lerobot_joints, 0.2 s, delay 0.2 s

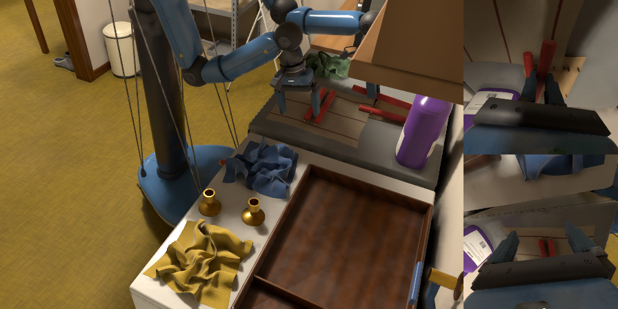R joints -5 11 116 -1 -112 -85, 517 -183 946, 26 0 -97, -97 1 -26, 94. L joints -15 39 66 -1 -89 5, 691 59 918, 26 -4 -97, 17 98 0, 20. Torso joints 686. Base. Camera 757 -1108 1610, -33 66 -67, 89 45 0
{"right_j1.pos": -5.0, "right_j2.pos": 10.8, "right_j3.pos": 116.1, "right_j4.pos": -1.4, "right_j5.pos": -112.0, "right_j6.pos": -84.9, "right_grip.pos": 100, "left_j1.pos": -14.9, "left_j2.pos": 38.6, "left_j3.pos": 65.9, "left_j4.pos": -1.4, "left_j5.pos": -89.4, "left_j6.pos": 4.7, "left_grip.pos": 21, "t1.pos": 686.2, "forward.pos": 0.0, "left.pos": 0.0, "turn_left.pos": 0.0}

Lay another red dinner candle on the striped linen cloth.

{"right_j1.pos": -5.0, "right_j2.pos": 10.8, "right_j3.pos": 116.1, "right_j4.pos": -1.4, "right_j5.pos": -112.0, "right_j6.pos": -84.9, "right_grip.pos": 100, "left_j1.pos": -15.4, "left_j2.pos": 30.8, "left_j3.pos": 79.9, "left_j4.pos": 2.8, "left_j5.pos": -95.9, "left_j6.pos": -9.4, "left_grip.pos": 18, "t1.pos": 686.2, "forward.pos": 0.0, "left.pos": 0.1, "turn_left.pos": 0.0}
